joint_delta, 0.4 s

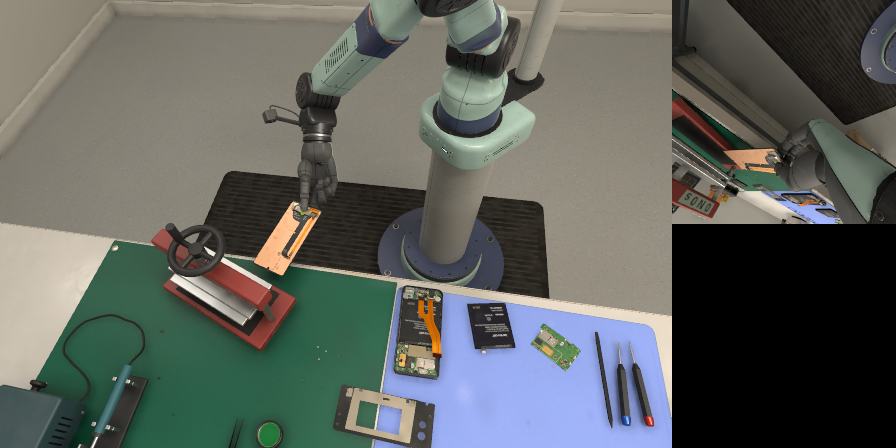R joints -25 43 -50 124 103 75 36, 499 40 46, 64 77 -1, -1 -1 -100, 0, tips 16 41 123, 24 55 124, 6 54 124, -10 42 56, -22 42 51. Camera 671 524 742, -24 -50 -83, -83 55 -9

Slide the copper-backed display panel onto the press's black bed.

R532522502469520503518500t501511496i499494498m500495497r500500500l501499501
